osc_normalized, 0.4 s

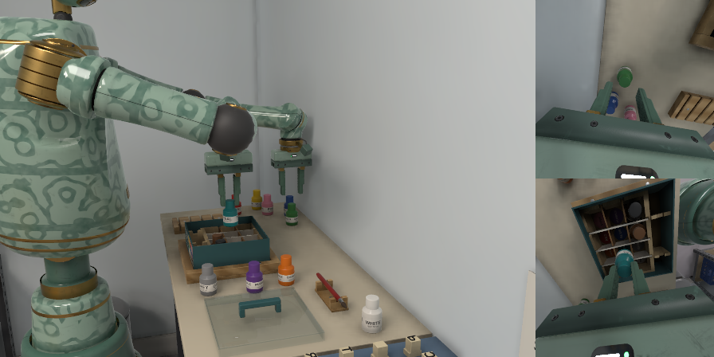R 389 -2 947, 0 0 -100, -100 0 0, 23. L 606 187 906, 0 -1 -100, -100 0 0, 42. Base. Camera 181 -1192 1299, 24 94 -24, 97 -25 -2

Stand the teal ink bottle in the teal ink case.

[0.011, 0.005, -0.219, 0.005, 0.010, 0.010, 0.68, -0.005, 0.005, -0.219, 0.010, 0.010, 0.000, 0.23, 0.000, 0.000, 0.000]
